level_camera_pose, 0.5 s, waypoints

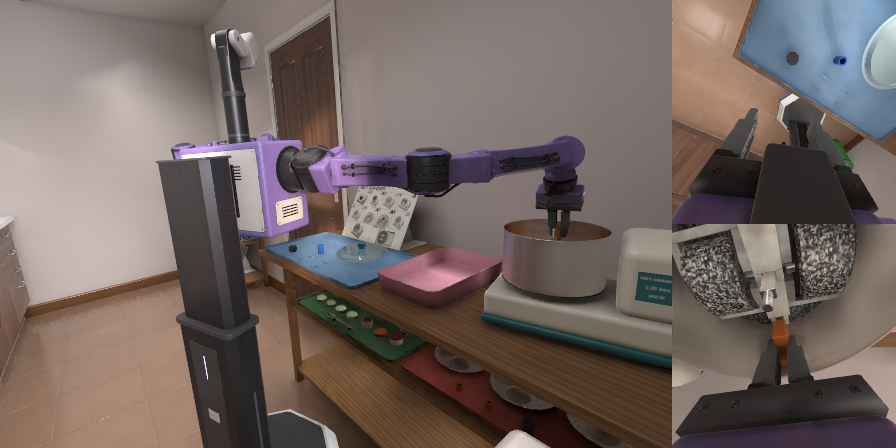R 564 247 855, 22 94 26, -76 -1 65, 15. L -285 169 1477, 0 100 0, 84 0 -54, 72. Base. Camera 463, -2 22 98, 100 7 0
R641562464522594526424499565015 L429542619500600500584500446072 B500500500

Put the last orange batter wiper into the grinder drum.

R641565464522594526424499565000
